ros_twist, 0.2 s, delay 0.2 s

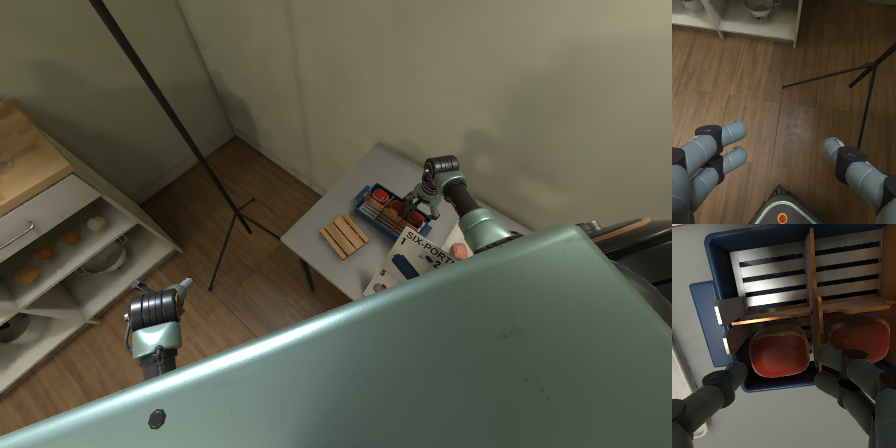R 444 -451 80, 0 -1 -100, 91 42 -1, 54, tips 0 -38 145, 12 34 147, -12 32 146. L 400 327 169, 41 29 -87, 58 -82 0, 59, tips 0 39 145, 12 -37 147, -12 -38 147. Base. Camera 112 -23 877, 43 -16 -89, -35 -94 0

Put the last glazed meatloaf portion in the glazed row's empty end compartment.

right_twist: {linear: {x: 0.000, y: 0.000, z: 0.004}, angular: {x: 0.00, y: 0.00, z: 0.00}}
right_gripper: {position: 0.056}
right_thumb: {thumb_x: 0.000, thumb_y: 0.000, thumb_z: 0.000}
right_index: {index_x: 0.000, index_y: 0.000, index_z: 0.000}
right_middle: {middle_x: 0.000, middle_y: 0.000, middle_z: 0.000}
left_twist: {linear: {x: 0.000, y: 0.000, z: 0.000}, angular: {x: 0.00, y: 0.00, z: 0.00}}
left_gripper: {position: 0.059}
left_thumb: {thumb_x: 0.000, thumb_y: 0.000, thumb_z: 0.000}
left_index: {index_x: 0.000, index_y: 0.000, index_z: 0.000}
left_middle: {middle_x: 0.000, middle_y: 0.000, middle_z: 0.000}
cmd_vel: {linear: {x: 0.000, y: 0.000}, angular: {z: 0.00}}
